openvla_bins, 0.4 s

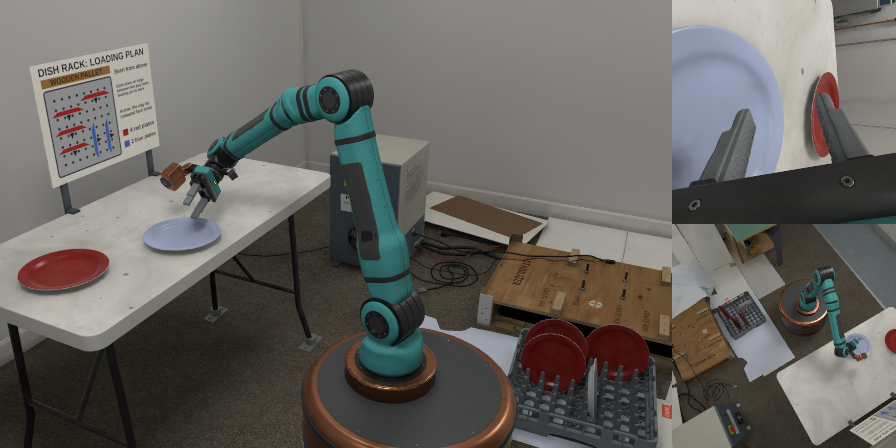R -424 -46 1845, -33 77 -54, -17 -61 -77, 52. Base. Camera 1574, 0 -91 -42

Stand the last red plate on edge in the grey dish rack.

53 138 112 117 131 133 120 128 128 128
